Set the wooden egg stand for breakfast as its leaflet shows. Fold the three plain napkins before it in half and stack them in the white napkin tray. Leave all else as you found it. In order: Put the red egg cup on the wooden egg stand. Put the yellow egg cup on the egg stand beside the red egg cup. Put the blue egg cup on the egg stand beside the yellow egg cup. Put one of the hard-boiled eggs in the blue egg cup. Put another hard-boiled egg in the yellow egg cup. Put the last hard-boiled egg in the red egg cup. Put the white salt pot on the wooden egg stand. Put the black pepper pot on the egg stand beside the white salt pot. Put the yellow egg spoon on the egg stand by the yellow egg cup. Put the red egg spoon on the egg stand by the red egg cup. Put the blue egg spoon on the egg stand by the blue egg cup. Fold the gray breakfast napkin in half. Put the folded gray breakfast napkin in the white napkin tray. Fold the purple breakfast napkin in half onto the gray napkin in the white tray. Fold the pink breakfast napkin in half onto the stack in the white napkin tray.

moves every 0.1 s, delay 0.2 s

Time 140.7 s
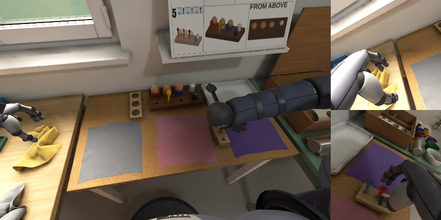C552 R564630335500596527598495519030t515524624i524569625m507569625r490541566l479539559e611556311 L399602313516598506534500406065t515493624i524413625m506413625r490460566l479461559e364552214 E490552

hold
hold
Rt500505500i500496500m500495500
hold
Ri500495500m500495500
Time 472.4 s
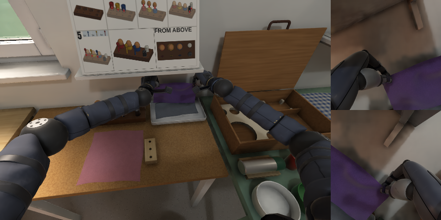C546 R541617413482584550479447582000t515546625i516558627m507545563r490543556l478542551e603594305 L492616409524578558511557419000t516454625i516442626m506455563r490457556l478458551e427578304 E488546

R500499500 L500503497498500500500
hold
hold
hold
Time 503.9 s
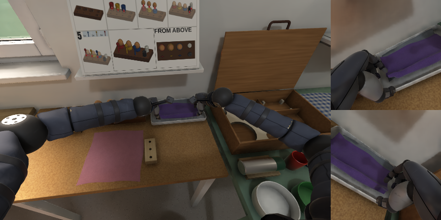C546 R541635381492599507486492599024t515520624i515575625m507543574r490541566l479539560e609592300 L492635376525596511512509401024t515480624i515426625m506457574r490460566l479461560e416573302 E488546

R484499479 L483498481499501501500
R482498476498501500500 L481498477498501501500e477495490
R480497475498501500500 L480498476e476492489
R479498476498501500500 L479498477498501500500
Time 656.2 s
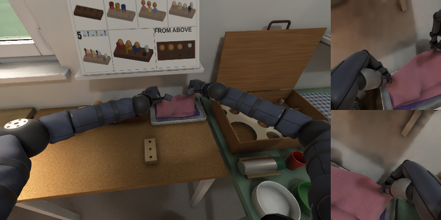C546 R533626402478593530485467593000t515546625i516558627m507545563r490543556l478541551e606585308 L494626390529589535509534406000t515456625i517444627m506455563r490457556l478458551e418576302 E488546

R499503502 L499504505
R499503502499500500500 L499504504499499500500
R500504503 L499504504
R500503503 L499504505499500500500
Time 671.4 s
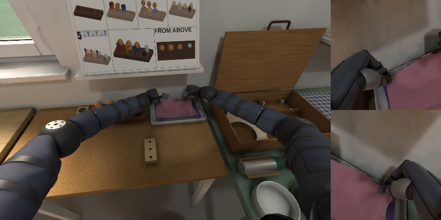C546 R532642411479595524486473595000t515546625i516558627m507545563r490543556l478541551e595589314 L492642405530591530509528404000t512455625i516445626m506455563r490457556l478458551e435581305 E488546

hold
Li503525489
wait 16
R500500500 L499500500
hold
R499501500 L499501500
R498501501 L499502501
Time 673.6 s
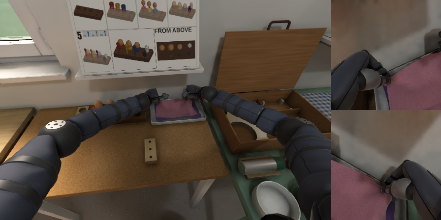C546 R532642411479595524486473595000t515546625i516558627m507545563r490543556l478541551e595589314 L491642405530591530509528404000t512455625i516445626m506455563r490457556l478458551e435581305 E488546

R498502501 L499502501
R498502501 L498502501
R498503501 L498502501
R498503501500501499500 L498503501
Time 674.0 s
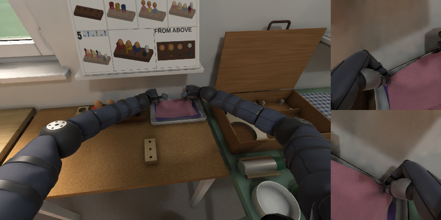C546 R531643411479595524486473595000t515546625i516558627m507545563r490543556l478541551e594590314 L491643406530591530509528404000t512455625i516445626m506455563r490457556l478458551e435582305 E488546

R497503501 L497503502
R497503501 L497503502
R498503501500500499500 L498503501
R499503501 L499503501
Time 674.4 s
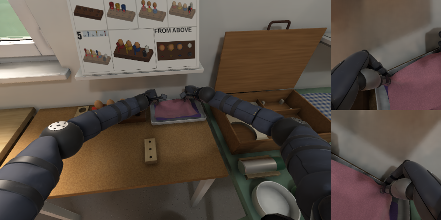C546 R530644412480595524486473595000t515546625i516558627m507545563r490543556l478541551e592590315 L490644406530591530509528404000t512455625i516445626m506455563r490457556l478458551e436582305 E488546

R499503501 L499503502
R499504501 L499504501
R498504501500500499500 L499504501
R498504501 L499503501e503506498
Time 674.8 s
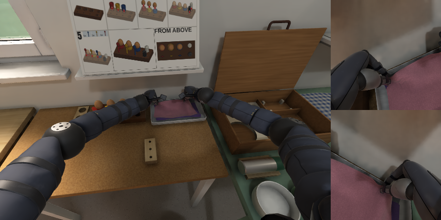C546 R530646413481595524486473595000t515546625i516558627m507545563r490543556l478541551e591591315 L489646407530591529509528404000t512455625i516445626m506455563r490457556l478458551e437583305 E488546

R499503501 L499503501e502507497
R500503501 L498503501e502506498
R499502501 L499502501e502505498
R499502500 L500502500
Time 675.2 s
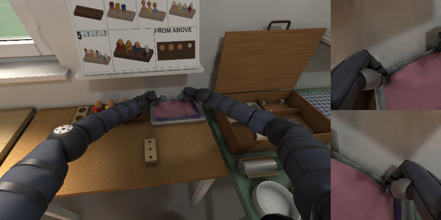C546 R529647413482595524486473595000t515546625i516558627m507545563r490543556l478541551e590592316 L489647408530591529509528404000t512455625i516445626m506455563r490457556l478458551e438585304 E488546

L500501500
hold
R500500500
L499500500
hold
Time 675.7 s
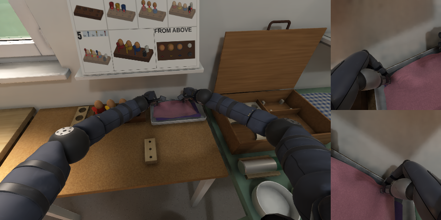C546 R529648413482595524486473595000t515546625i516558627m507545563r490543556l478541551e589592316 L489648408530591530509528404000t512455625i516445626m506455563r490457556l478458551e439586303 E488546

hold
L500500500
Lt505476490
Rt502515494i504480492m500500502r500499502l500499501 Lt504484494i503517493m500500502r500501502l500501501
Rt500498498i501493496m500499504r500498506l501498506 L500500499t503501498i500503497m500502507r500501504l501502506
R500500499t500489499i499503498m500498509r500497507l501498505 Lt503513500i499493499m500501507r500503507l501502505
Rt499485499i497504498m500500506r500499507 L500500499t503514499i498492499m500503506r500502507
R500500498t499485500i498507500m500501504l500500502 L500500498t502514499i498491500m500501504r500501505l500500502
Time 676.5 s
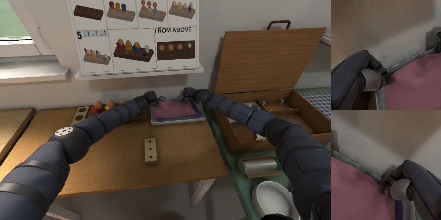C546 R529648413482595524486473595000t515542624i517557625m507544568r490540561l479539555e590592315 L489648407529591530509528404000t513459624i516444625m506456569r490459560l479460555e439586303 E488546

Rt499493500i499503500m500500502r500500502 Lt500506500i499496501m500501503r500500502l500500502
R500499499t500499500m499500502r500500502l500500502 Lt500501500r500500502
Rl500500502 L500499500i500501500m500499502l500500502
R500498500t500502500m500499502 L500498500
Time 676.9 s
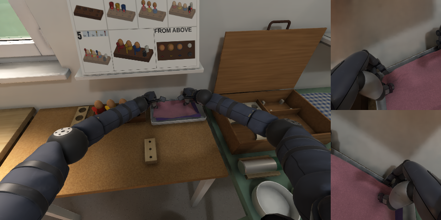C546 R529648412482595524486473595009t515530624i515563625m506544572r490540565l479539557e590592315 L489648407530591530509528404009t515471624i515436626m506457573r490460565l479461558e438587303 E488546

R500497500t501506499i501495499m500499500r500500499 L500497500
R500496500t501512497i502490497m500500497r500500497l501500498 L500496499
R500495499t501514496i502488496m500500497 L500495499
R500494499t499495502i499505502m500500502r500500501l500500501 L500494500
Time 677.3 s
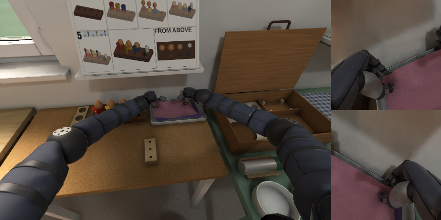C546 R529647412482595524486473595000t516536623i516558624m506544572r490540565l479539558e590592315 L489647407530591530509528404008t515470624i515437625m506456574r490460566l478461559e437586303 E488546

R501494499t499490503m500500502 L500493500
R501493499t499490502i498509502m500500502 L501493499
R500493500t500496500i499503500m500500501 L501493499
R499494500 L499494499499500500500
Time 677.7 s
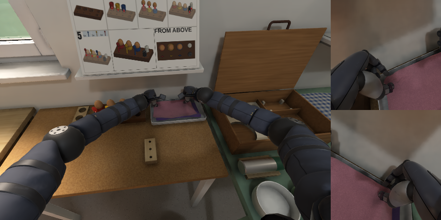C546 R530644412482595524486473595007t515531625i515562625m506544573r490540566l478539559e592591315 L489644407530591530509528404008t515470624i515437625m506456574r490460566l478461559e435585304 E488546

R499495499t500501500 L499495499
R500496499i500499500 L500497499
R500497500 L501497500
R500498500
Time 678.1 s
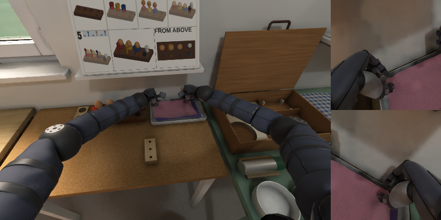C546 R529642412482595524486473595007t515531624i515563625m506544574r490540566l478539559e592590315 L489642406530591529509527404008t515470624i515437625m506456574r490460566l478461559e434584304 E488546

L500499500
hold
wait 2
R500499500t500491500i500509500 L500499499t500509500i500490500
R500498499t500485500i500515500 Lt500514500i500485500
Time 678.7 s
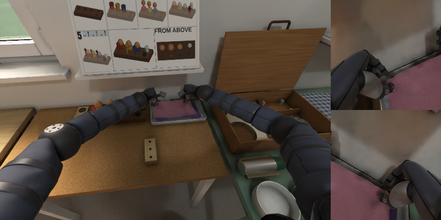C546 R529641412482595524486473595007t515531624i515562625m506544574r490540566l478539559e592589315 L489641406530591529509527404008t515470624i515437625m506456574r490460566l478461559e434584304 E488546

R500497498 L500497498
R501496497 L500496497
R501495496 L500494496
R501493494i500501500 L501493494
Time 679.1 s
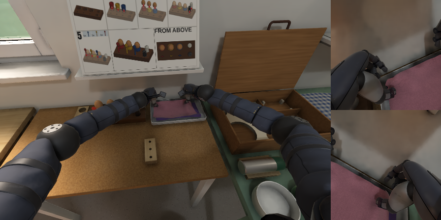C546 R530640411482595524486473595028t515517624i515577625m506544574r490540566l478539559e593589315 L489640406530591529509527404029t515483624i515423625m506456574r490460566l478461559e433583304 E488546

R501492492 L501492492
R502491491 L501491491
R503491489 L501491489
R503492488501500499500 L502492486501500500500
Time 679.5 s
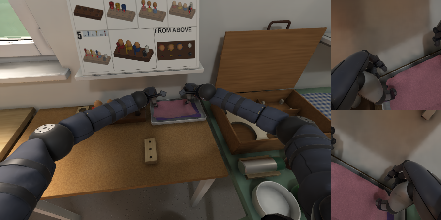C546 R530637408482595524486473595029t515516624i515577625m506544574r490540566l478539559e596588314 L489637403530591529509528404030t515484624i515422625m506456574r490460566l478461559e428583303 E488546

R504493486 L501494484e485499496
R504494484 L501495483
R505494482500500501500 L501494482500500501500
R505495481501500501500 L501495481
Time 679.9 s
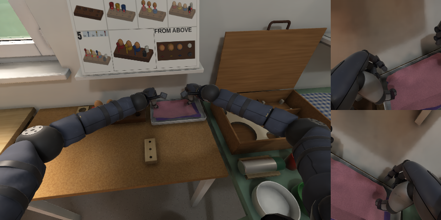C546 R532634402483595525486472595029t515516624i515577625m506544574r490540566l478539559e602587310 L490634396529591530509529405030t515484624i515422625m506456574r490460566l478461559e422583301 E488546

R505495482 L501495481501500501500
R505495482 L501496481
R505495482 L501495481500500501500e489499496
R504495482501500500500 L501495482500500501500e490498497
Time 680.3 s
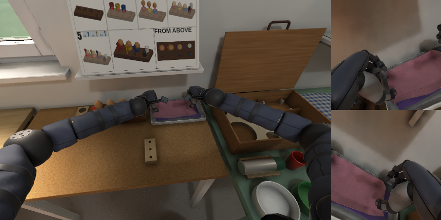C546 R534632394482595527486471595029t515516624i515577625m506544574r490540566l478539559e608586306 L490632387528591531509530405030t515484624i515422625m506456574r490460566l478461559e416584299 E488546

R504496484 L500496484501500501500e491499497
R504496487 L501497486
R503497490 L500497490
R502499492500500500500 L500498493
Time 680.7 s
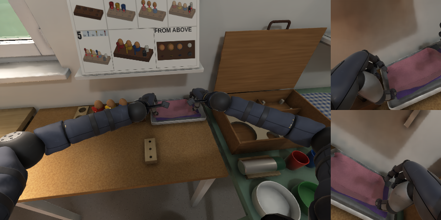C546 R536629387482594528486470594029t515516624i515577625m506544574r490540566l478539559e612585302 L490629380527591532509531405030t515484624i515422625m506456574r490460566l478461559e412583298 E488546

R501499495 L501499495
hold
L500500499
R500500500
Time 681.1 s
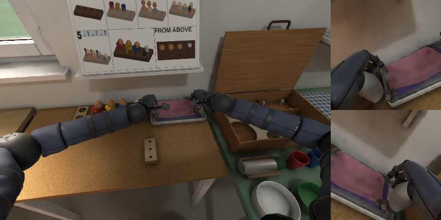C546 R537629385482594528486470594029t515516624i515577625m506544574r490540566l478539559e614584300 L491629378527591532509531405030t515484624i515422625m506456574r490460566l478461559e411584297 E488546

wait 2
R500500500t500505500i500496500
R500500502
R499501505500500499500t500505500i500496500
R499502507499500497500t500504500i500496500
R499504511498501496500t500504500i500496500
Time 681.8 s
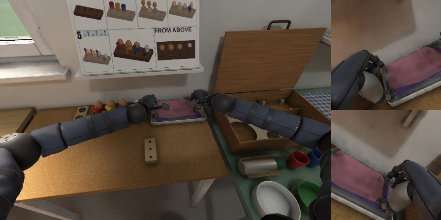C546 R537629385482594528486470594024t515520624i515574625m506544574r490540566l478539559e613584301 L491629378527591532509531405030t515484624i515422625m506456574r490460566l478461559e411584297 E488546

R499505514498501496500t500504500i500496500
R499504516498501496500t500504500i500496500
R499504516498501495500t500505500i500496500
R499504517498501495500t500505500i500496500
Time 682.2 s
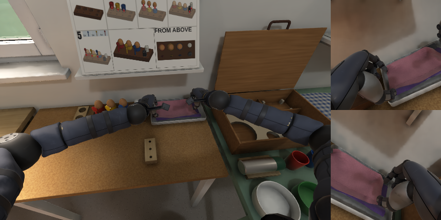C546 R537631391488596525486473595017t515525625i516570625m506544574r490540566l478539559e609585305 L491629378527591532509531405030t515484624i515422625m506456574r490460566l478461559e411584297 E488546

R499505517498501495500t500505500i500496500
R499505517498501495500t500504500i500496500
R499505517498501495500t500504500i500496500
R499504517498502495500t500505500i500496500
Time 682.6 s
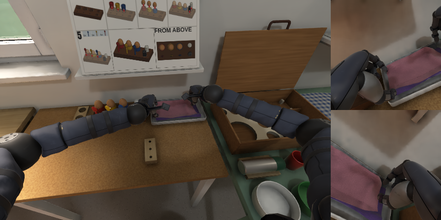C546 R536633398496597522485478596009t515530625i516565625m506544574r490540566l478539559e602585311 L491629378527591532509531405030t515484624i515422625m506456574r490460566l478461559e411584297 E488546

R499505516498502495500t500505500i500495500
R499505516498501495500t500505500i500495500
R499505515498501496500t499505500i500495500
R499505513499501497500t500505500i501495500
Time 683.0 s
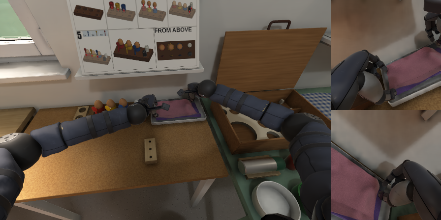C546 R536635405503598518486482597001t515536625i516560626m506544574r490540566l478539559e595585316 L491629378527591532509531405030t515484624i515422625m506456574r490460566l478461559e411584297 E488546

R500506510500500497500t500505500i501495500
R500505509i501495500
R500505507t500504499i500496499
R501506506t501509497i501492497m500500497r500500497l501500498
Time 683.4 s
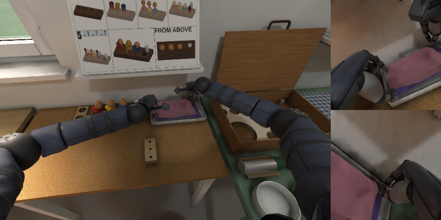C546 R536638411508598517485485598000t515541625i517554626m506544574r490540566l478539559e589585319 L491629378527591532509531405030t515484624i515422625m506456574r490460566l478461559e411584297 E488546

R500506506500500500500t501507498i501495498
R500506505m500500497r500500497l501500497
R500505503m500500497r500500497
R500505502t500505498m500500497r500501498l500501498
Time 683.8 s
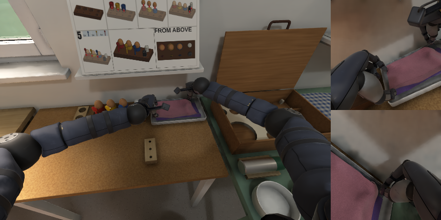C546 R536641414508598516485485598000t515543625i517553626m506544572r490540563l479539558e587586320 L491629378527591532509531405030t515484624i515422625m506456574r490460566l478461559e411584297 E488546

R501505501
R501506500r499501499
R501506500i500496498
R500505501t500504498
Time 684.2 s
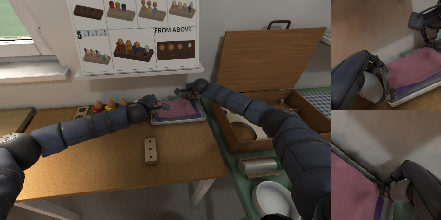C546 R537643415508598517486485598000t515543624i517554626m506544568r491541561l479540555e586587320 L491629378527591532509531405030t515484624i515422625m506456574r490460566l478461559e411584297 E488546

R501505500i501496499
R501506500
R501506500
R501505500t501508498i501492497m500500499r500501499l500500499
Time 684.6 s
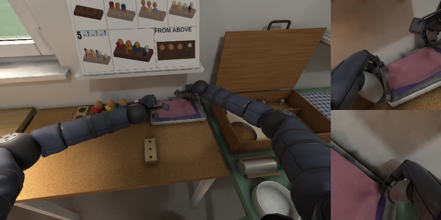C546 R537646415508598517486485598000t515543624i517554626m506544568r490541561l479540555e585587320 L491629378527591532509531405030t515484624i515422625m506456574r490460566l478461559e411584297 E488546

R501505500m500501498r500501498l500500498
R501504500m500500497r500501498
R502504500t501508498m500501498r500501498l500501498
R503503500m500500498
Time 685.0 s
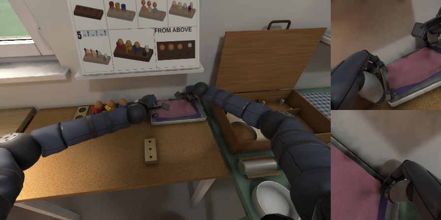C546 R537648415508598517486485598000t515543624i517553626m506544567r490542559l478540554e585588320 L491629378527591532509531405030t515484624i515422625m506456574r490460566l478461559e411584297 E488546

R503503501
R504502501i501492497r500500499
R504501500
R504500500
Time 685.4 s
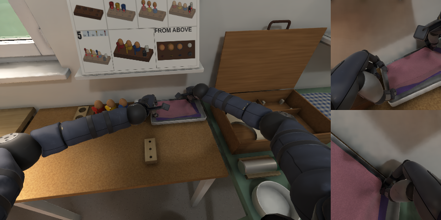C546 R539649415508598517486485598000t515543625i517554626m506544565r490542558l478541552e585589319 L491629378527591532509531405030t515484624i515422625m506456574r490460566l478461559e411584297 E488546

R504500500
R505500501
R504500501
R504499501
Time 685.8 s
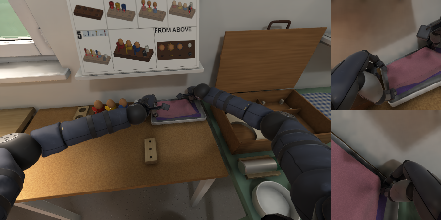C546 R541650415508598517486485598000t515543625i517553626m506544565r490542557l478541552e586588319 L491629378527591532509531405030t515484624i515422625m506456574r490460566l478461559e411584297 E488546

R504499500
R504499500
R504500500
R503500501
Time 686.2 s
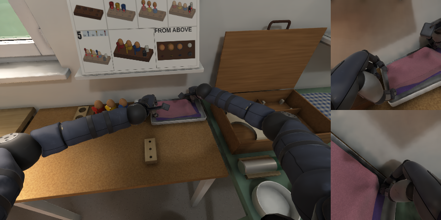C546 R542650416508598517486485598000t515543625i517553626m506544565r490542557l478541552e587588319 L491629378527591532509531405030t515484624i515422625m506456574r490460566l478461559e411584297 E488546

R502500501t501505499i501495499
R501500500t501504498m500500501r500500501l501499501
Rm500500502r500499502l501499502
Ri500495498m500500503r500499502
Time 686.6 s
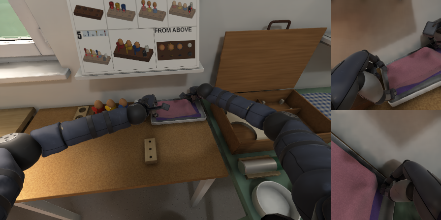C546 R544650416508598517486485598000t515543625i517554626m506544565r490542557l478541552e587588319 L491629378527591532509531405030t515484624i515422625m506456574r490460566l478461559e411584297 E488546

hold
Rr500500501
Ri501496499l500500501
Rt501504499
R500499500
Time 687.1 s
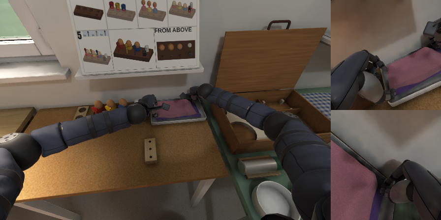C546 R544650416508598517486485598000t515543624i517554626m506544568r490541560l478540555e587588319 L491629378527591532509531405030t515484624i515422625m506456574r490460566l478461559e411584297 E488546

R500498500
R499496500
R499494499t500504498
R498491499
R497490499
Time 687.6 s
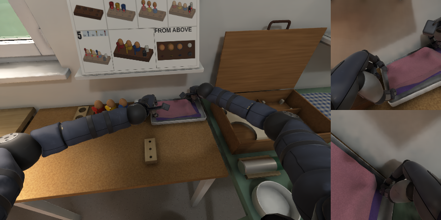C546 R544648416508598517486485598000t515542624i517554626m506544568r490542560l478540555e588587319 L491629378527591532509531405030t515484624i515422625m506456574r490460566l478461559e411584297 E488546

R497490499i501497499
R496490499
R494491499i500497499
R493492499500500501500
